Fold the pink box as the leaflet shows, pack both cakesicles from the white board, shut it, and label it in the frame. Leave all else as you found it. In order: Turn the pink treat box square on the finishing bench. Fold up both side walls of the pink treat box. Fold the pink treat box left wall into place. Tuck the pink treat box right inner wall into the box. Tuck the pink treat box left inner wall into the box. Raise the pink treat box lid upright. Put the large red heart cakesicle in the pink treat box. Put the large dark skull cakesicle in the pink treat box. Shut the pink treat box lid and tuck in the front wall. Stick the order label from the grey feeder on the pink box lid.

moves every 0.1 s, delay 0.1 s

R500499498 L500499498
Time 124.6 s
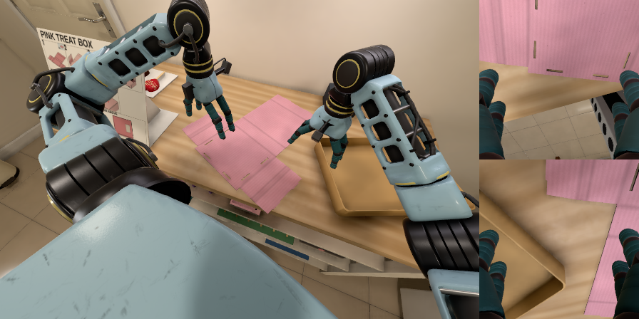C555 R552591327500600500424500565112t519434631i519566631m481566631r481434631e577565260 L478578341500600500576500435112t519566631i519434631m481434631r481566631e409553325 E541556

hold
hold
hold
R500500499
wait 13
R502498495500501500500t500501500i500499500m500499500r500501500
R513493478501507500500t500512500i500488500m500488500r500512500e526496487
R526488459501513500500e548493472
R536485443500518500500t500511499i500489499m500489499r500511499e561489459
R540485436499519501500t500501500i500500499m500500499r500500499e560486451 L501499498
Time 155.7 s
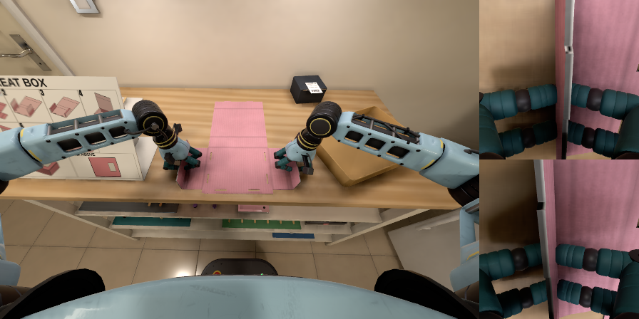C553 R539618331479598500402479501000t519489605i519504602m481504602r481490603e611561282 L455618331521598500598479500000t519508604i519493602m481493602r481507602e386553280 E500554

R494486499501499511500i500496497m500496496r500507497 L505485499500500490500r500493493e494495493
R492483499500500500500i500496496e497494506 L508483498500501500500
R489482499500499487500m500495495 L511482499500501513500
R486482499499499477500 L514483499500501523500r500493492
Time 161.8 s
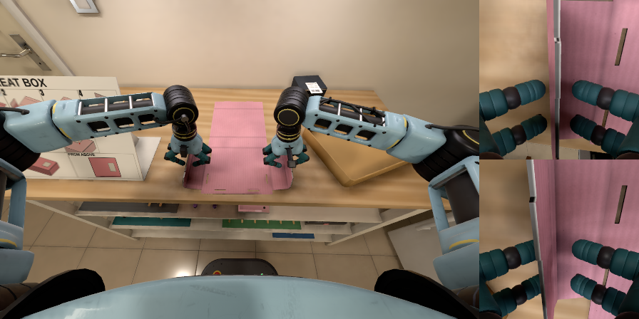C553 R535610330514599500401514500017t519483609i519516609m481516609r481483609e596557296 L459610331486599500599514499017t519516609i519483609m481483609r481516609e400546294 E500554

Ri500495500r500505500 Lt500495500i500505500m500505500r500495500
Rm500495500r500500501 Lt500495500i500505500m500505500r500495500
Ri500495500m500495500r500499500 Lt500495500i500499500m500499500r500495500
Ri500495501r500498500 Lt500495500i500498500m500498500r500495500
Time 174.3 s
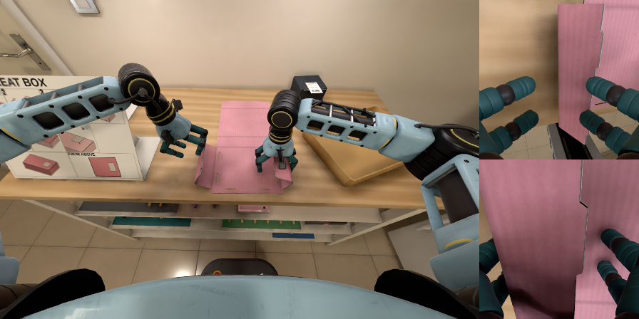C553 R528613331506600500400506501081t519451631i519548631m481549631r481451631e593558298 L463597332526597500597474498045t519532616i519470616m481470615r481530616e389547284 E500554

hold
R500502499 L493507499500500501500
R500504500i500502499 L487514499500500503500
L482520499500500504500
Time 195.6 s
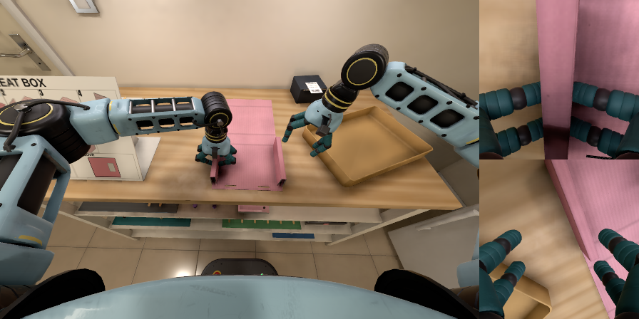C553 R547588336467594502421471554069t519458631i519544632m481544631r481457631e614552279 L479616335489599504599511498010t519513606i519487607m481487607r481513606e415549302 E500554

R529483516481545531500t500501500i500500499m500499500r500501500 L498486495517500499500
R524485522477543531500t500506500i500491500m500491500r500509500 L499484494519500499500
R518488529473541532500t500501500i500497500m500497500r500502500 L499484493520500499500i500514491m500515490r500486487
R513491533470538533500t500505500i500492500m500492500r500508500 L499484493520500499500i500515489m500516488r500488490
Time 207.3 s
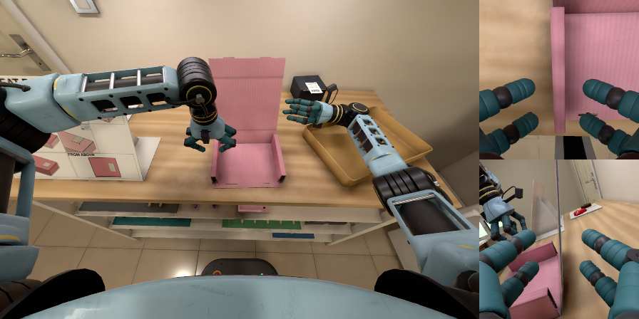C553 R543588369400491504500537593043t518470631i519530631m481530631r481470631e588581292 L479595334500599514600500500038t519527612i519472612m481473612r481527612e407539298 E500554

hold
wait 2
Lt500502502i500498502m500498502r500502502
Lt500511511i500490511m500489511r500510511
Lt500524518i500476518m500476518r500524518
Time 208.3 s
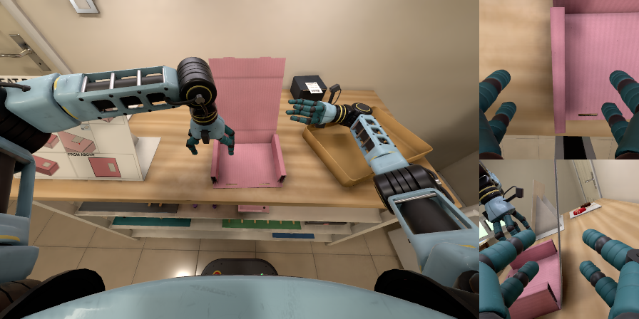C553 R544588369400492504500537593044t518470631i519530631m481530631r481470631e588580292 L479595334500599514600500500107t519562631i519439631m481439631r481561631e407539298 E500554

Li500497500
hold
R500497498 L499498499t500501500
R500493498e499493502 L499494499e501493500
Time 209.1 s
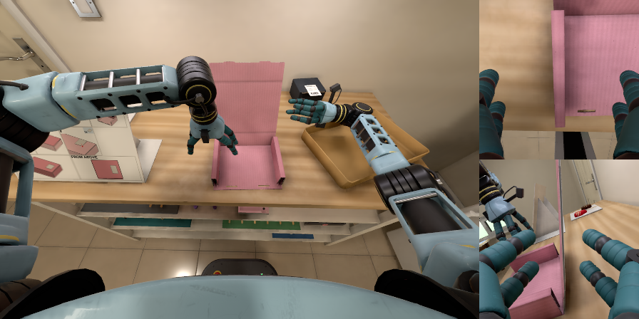C553 R544587369400492504500537593044t518470631i519530631m481530631r481470631e588581292 L479594334500599514600500500112t519566631i519434631m481434631r481566631e408540298 E500554

R499467498e500471501 L499468499e501471500
R499467498e500471501 L499467499e501472500
R500470498e499471502 L500470499e501473500
R499471498e498472502 L500472499e501473500
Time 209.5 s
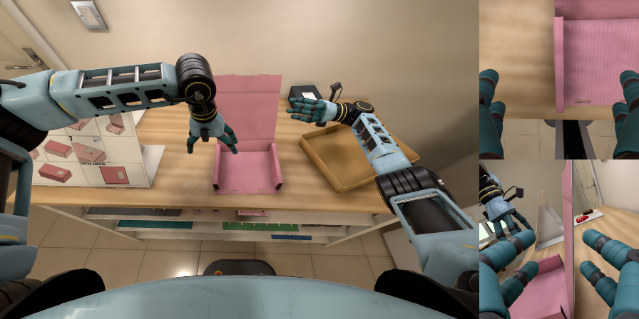C553 R544586369400492504500537593044t518470631i519530631m481530631r481470631e589580292 L479593334500599514600500500112t519566631i519434631m481434631r481566631e407538298 E500554

R499472498e498472502 L500473499e501473500
R499472498e498472502 L499472498e500473500
R499472498e498471502 L499472498e500474500
R499472498e497471503 L499472498e500473500
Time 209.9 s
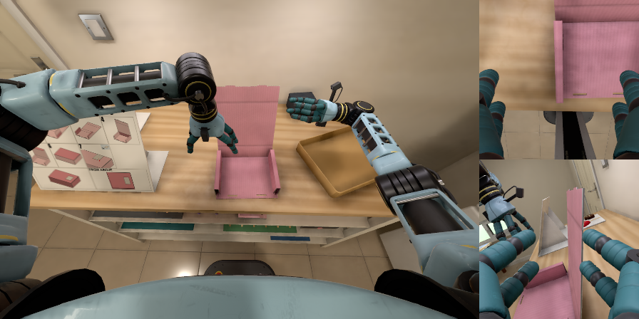C553 R544586369400492504500537593044t518470631i519530631m481530631r481470631e589580291 L479593334500599514600500500112t519566631i519434631m481434631r481566631e407538298 E500554

R499472498e497471503 L500473499e501473501
R499471498e498471503 L500472499e501473501
R499472498e498471502 L500473499e501474501
R499471498e498471502 L499472499e500473500
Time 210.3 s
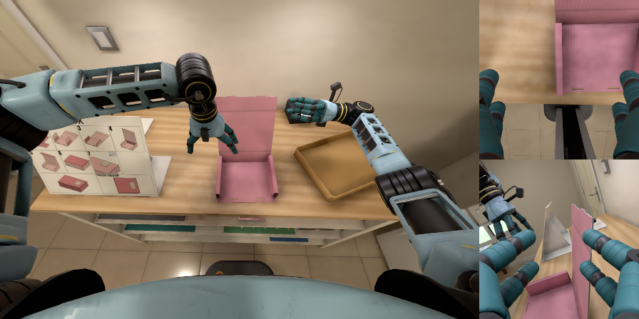C553 R544586369400492504500537593044t518470631i519530631m481530631r481470631e589580291 L479593334500599514600500500112t519566631i519434631m481434631r481566631e408538298 E500554

R499472498e497471503 L499472499e500473500
R499471498e498471503 L499472499e500472500
R499473498e497471503 L499474499e501474500
R500477498e496471504 L499478499e501475501
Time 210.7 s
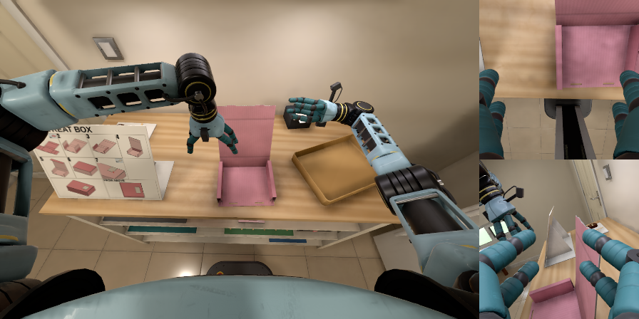C553 R544586369400492504500537593044t518470631i519530631m481530631r481470631e589580291 L479593334500599514600500500112t519566631i519434631m481434631r481566631e407538298 E500554

R499484498e495477504 L499485499e501482501
L499492498
hold
L500498499
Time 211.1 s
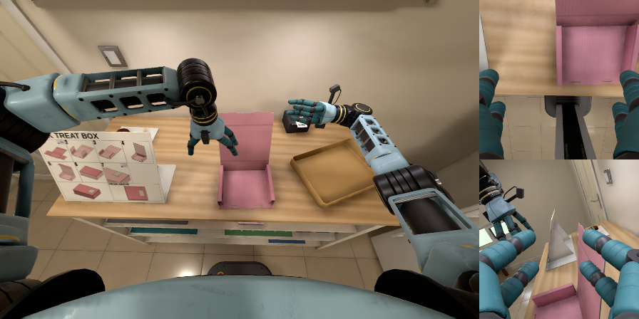C553 R544588369400492504500537593044t518470631i519530631m481530631r481470631e588580292 L479595334500599514600500500112t519566631i519434631m481434631r481566631e407539298 E500554

hold
hold
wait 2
B499501498
B498505492
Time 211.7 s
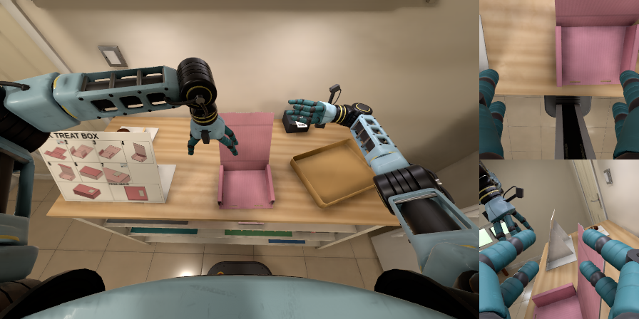C553 R544588369400492504500537593044t518470631i519530631m481530631r481470631e588580292 L479595334500599514600500500112t519566631i519434631m481434631r481566631e408539298 E500554

B496511482
B493517472
B490523463
B488529455
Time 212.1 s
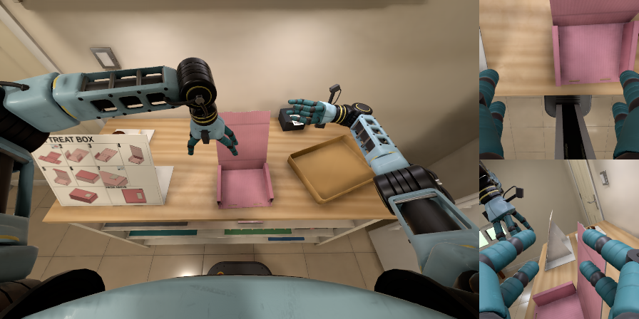C553 R543588369400492504500537593044t518470631i519530631m481530631r481470631e587580289 L479595334500599514600500500112t519566631i519434631m481434631r481566631e406539298 E500554

B487534447
B486538440
B484542433
B483546428
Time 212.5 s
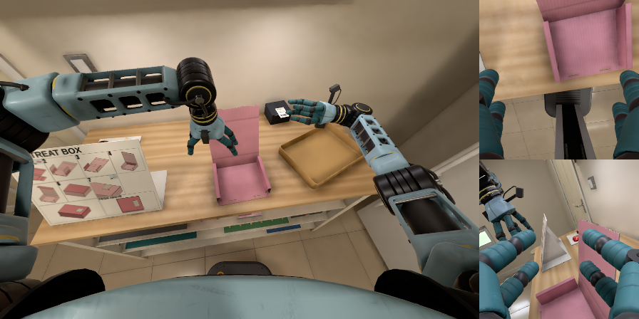C553 R544588369400492504500537593044t518470631i519530631m481530631r481470631e588580292 L479595334500599514600500500112t519566631i519434631m481434631r481566631e407539298 E500554

B482549423
R498498497 B482551420
B482552418
B481553416
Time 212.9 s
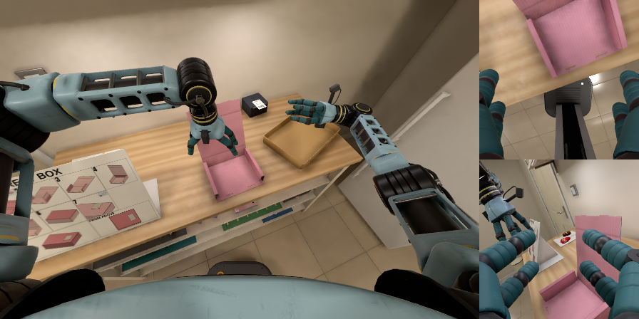C553 R544588369400492504500537593044t518470631i519530631m481530631r481470631e587580288 L479595334500599514600500500112t519566631i519434631m481434631r481566631e407539300 E500554

B481553416
B481552418
B482551420
B482549423
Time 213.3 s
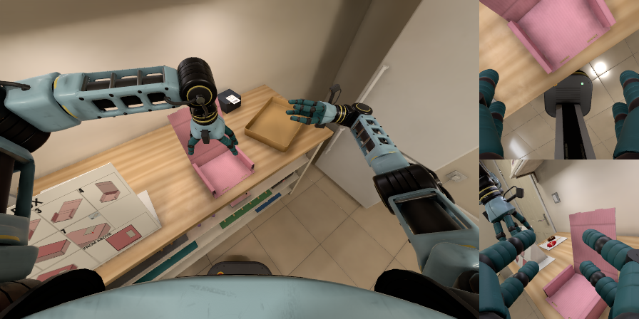C553 R544588369400492504500537593044t518470631i519530631m481530631r481470631e588580292 L479595334500599514600500500112t519566631i519434631m481434631r481566631e408539299 E500554

B483546428
B485542433
B486538439
B487533447
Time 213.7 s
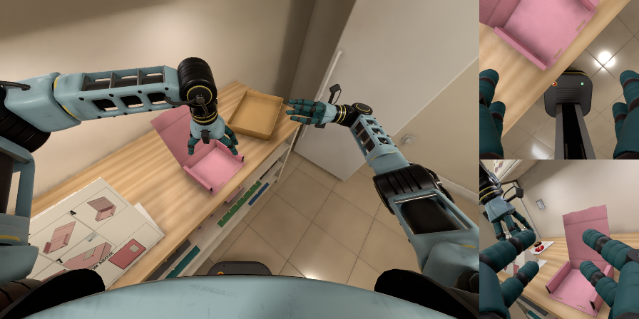C553 R544588370400492504500537593044t518470631i519530631m481530631r481470631e589580292 L479595335500599514600500500112t519566631i519434631m481434631r481566631e408539299 E500554

B489528455
B491523464
B493517472
B495511482
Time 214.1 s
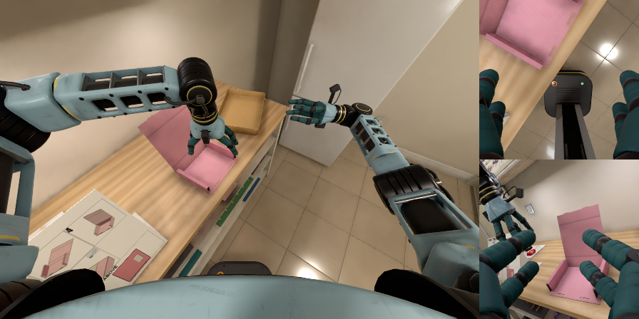C553 R544588370400492504500537593044t518470631i519530631m481530631r481470631e589580292 L479595334500599514600500500112t519566631i519434631m481434631r481566631e408539299 E500554

B498505492
hold
hold
L475499499t500495500i500505500m500506500r500494500
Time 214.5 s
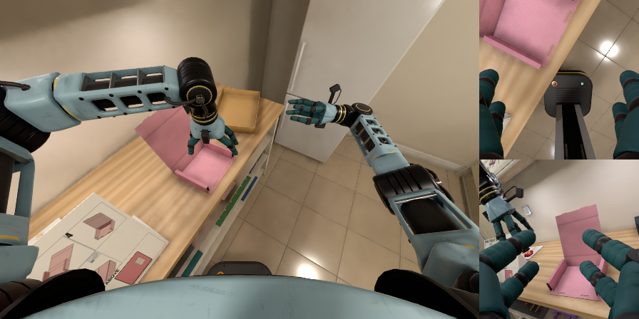C553 R544588369400492504500537593044t518470631i519530631m481530631r481470631e588580292 L479595334500599514600500500112t519566631i519434631m481434631r481566631e408539298 E500554

L449498498
L428497498500496499500i500504500m500505500r500495500
L422497498499492499500t500496500i500504500m500505500r500495500
L422498498498487499500t500499500i500501500m500502500r500498500
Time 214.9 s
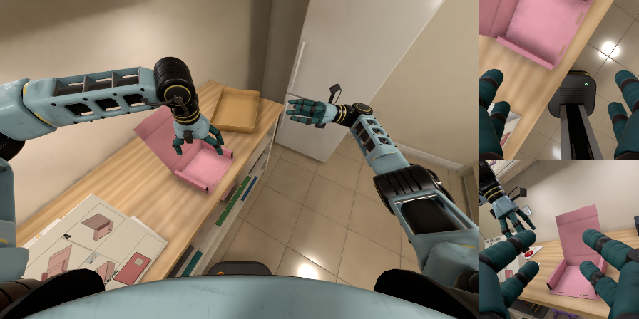C553 R544588369400492504500537593044t518470631i519530631m481530631r481470631e588580292 L463594334501599514600499502106t519561631i519439631m481440631r481560631e393540287 E500554

L423500498497485499500t500492501i500512502m500513502r500487502
L425502496497484499500t500498500i500502500m500501500r500499500
L425505493497483499500t500493501i500510502m500511502r500489502
L425508490497483499500t500502499i500497499m500496499r500504499
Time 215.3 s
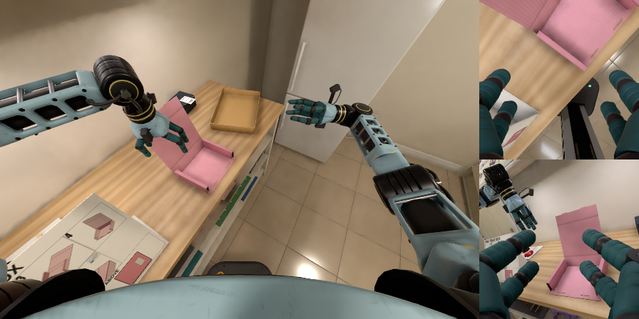C553 R544588369400492504500537593044t518470631i519530631m481530631r481470631e588580292 L437595333501599512598497518094t519556632i519445632m481447632r481553632e380543271 E500554

L425511487498482499500
L425513485498482499500i500495498
L426514484498483499500
L427515483497483500500
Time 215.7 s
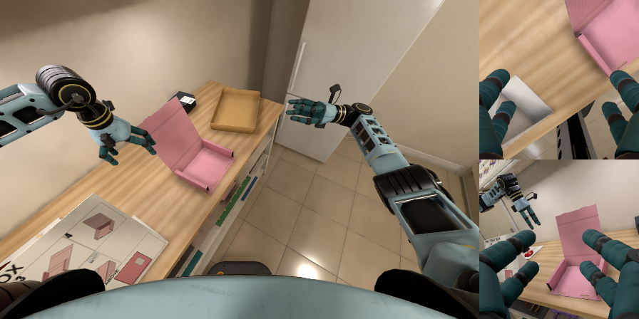C553 R544588369400492504500537593044t518470631i519530631m481530631r481470631e589580292 L412598330501600509592496538098t519557631i519443631m481444631r481556631e374546255 E500554

L429516481497483500500r500501500
L433519476497483500500m500499500
L437522469498483500500
Re498499503 L442525462498483500500e499506462
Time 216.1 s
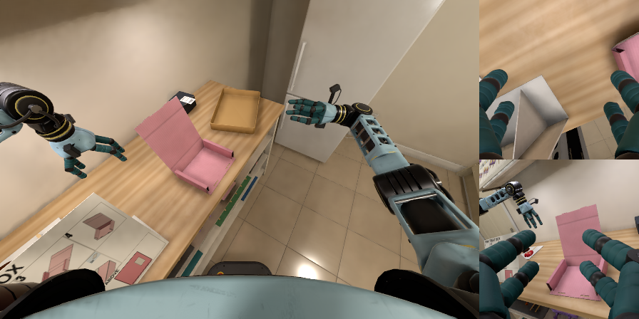C553 R544588369400492504500537593044t518470631i519530631m481530631r481470631e589580292 L385606321501600506582496558099t519557631i519443631m481443631r481557631e372548242 E500554

L445527457498483500500
L448529454498483500500
L450530452497483500500
L451530452497483500500
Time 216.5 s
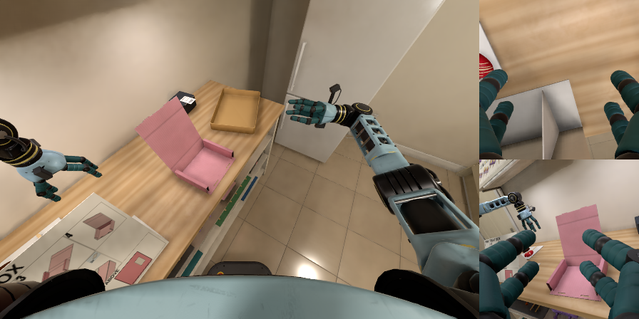C553 R544588370400492504500537593044t518470631i519530631m481530631r481470631e589580292 L367615307501600503568497573099t519557631i519443631m481443631r481557631e373550229 E500554

L452531451497483500500
L453532450498485501500e506501475
L456533448498487501500e506504478
L458534446499491501500
